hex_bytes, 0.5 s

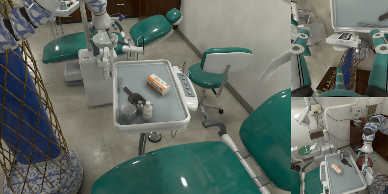R -179 490 977, 8 94 33, -41 33 -85, 142, tips 0 -82 147, 71 41 146, -71 41 146. Camera 717, 1 67 74, 100 -2 0

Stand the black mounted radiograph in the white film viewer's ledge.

7F57856A07F7B7680700080080C7FD800800800800800800
